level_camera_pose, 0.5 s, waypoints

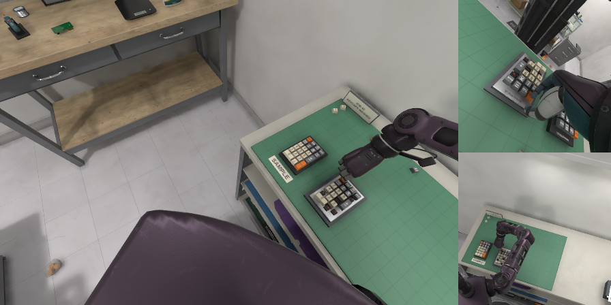R 356 534 202, 10 99 6, -87 12 -48, 11, tips 13 22 104, 13 54 104, 5 36 62, -9 34 55, -18 33 50. Base. Camera 588, 0 89 46, 100 0 0
R589634301510599506413512452011t500500500i500500500m500500500r500500500l500500500 B500500500

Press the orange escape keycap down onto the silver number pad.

R590632301510599505411512455014t500501500i499507502l501501499
